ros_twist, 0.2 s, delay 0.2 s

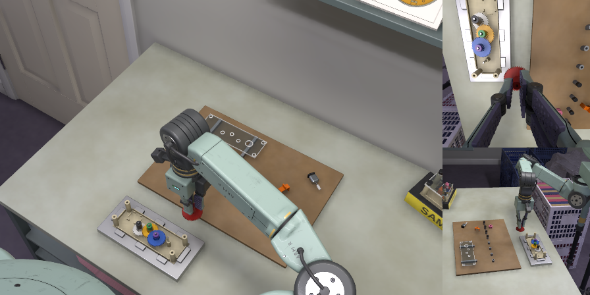R 577 178 127, 1 0 -100, 99 14 1, 10. Base. Camera 148 -277 1148, 46 40 -80, 66 -75 1

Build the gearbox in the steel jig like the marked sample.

twist: {linear: {x: -0.101, y: 0.014, z: -0.058}, angular: {x: 0.00, y: 0.00, z: 0.00}}
gripper: {position: 0.000}
cmd_vel: {linear: {x: 0.000, y: 0.000}, angular: {z: 0.00}}
